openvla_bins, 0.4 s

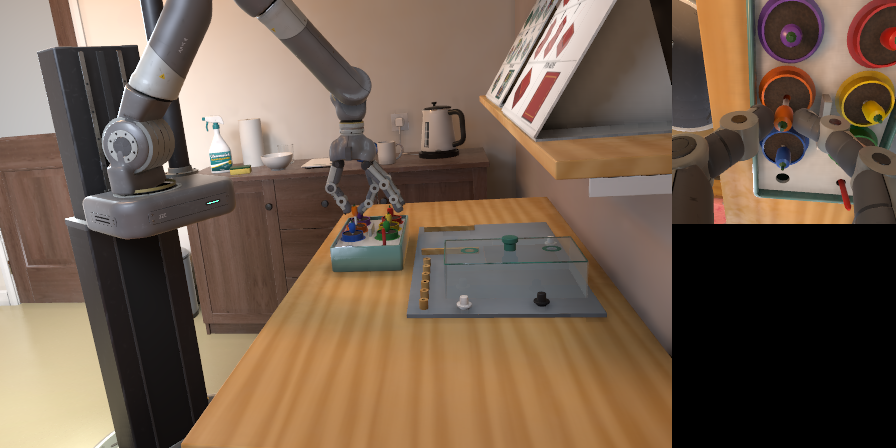R 46 -47 1331, 5 96 27, 98 1 -19, 13, tips 0 -20 176, 30 110 168, 0 17 178, -30 110 168. Base. Camera 422, -9 -96 -26

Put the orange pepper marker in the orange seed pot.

129 134 129 128 127 131 0 128 128 128 128 128 128 128 128 128 128 128 128 128 128 128
